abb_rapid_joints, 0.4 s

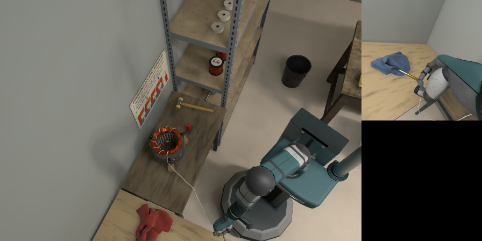R joints 7 45 141 -51 31, 478 -23 1023, 24 28 -93, 85 -52 6, 0, tips 18 35 106, 20 50 108, 7 44 67. Torso joints 867. Base. Camera 662 9 2517, -29 -37 -88, -71 70 -6
MoveAbsJ [7.4,45.5,140.6,-51.1,30.6], vmax, fine, tool0;
g_MoveTo 0.0;
Set_thumb [18.0,34.7,106.4];
Set_index [19.8,50.3,108.4];
Set_middle [6.6,44.1,66.9];
Set_torso [866.8];
Set_base [0.0,0.0,0.0];

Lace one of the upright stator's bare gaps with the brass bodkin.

MoveAbsJ [7.6,45.5,140.7,-51.3,30.5], vmax, fine, tool0;
g_MoveTo 0.1;
Set_thumb [18.1,36.8,105.3];
Set_index [20.2,46.8,105.9];
Set_middle [6.6,44.1,66.4];
Set_base [86.1,-9.5,-13.2];
